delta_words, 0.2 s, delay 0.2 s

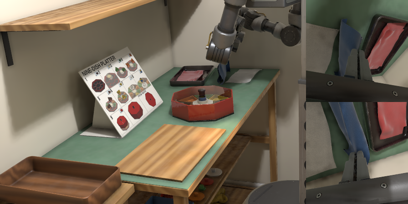R 335 575 2467, -36 93 11, -88 -37 29, 3. L 280 574 2299, -33 90 28, -89 -40 24, 2. Base. Camera 695, -3 31 95, 99 10 0

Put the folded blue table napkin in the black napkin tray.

R left 21 down 16 away 8 tipnear 1 tipright 2 open 3 L left 20 down 15 away 7 tipnear 2 tipright 3 close 2 B500500500
